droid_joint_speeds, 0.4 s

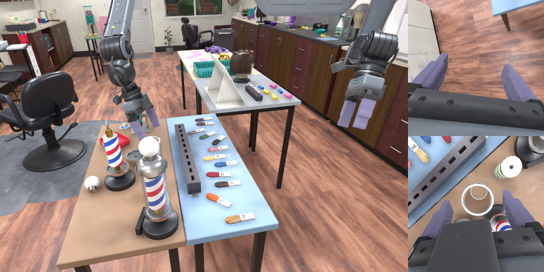R joints 6 88 -50 98 -41 12 13, 279 -485 218, 4 34 -94, 99 -11 0, 90. L joints -30 3 -18 140 13 -82 93, 326 137 323, 42 -20 -88, -90 -5 -42, 94. Torso joints 742. Camera 1006 -120 641, -85 -19 -50, -21 98 -2

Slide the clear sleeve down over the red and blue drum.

[0.01, -0.28, -0.03, -0.29, -0.02, -0.06, -0.19, 0.04, 0.00, 0.00, 0.00, 0.00, 0.00, 0.00, 0.00, 0.00, 0.001]
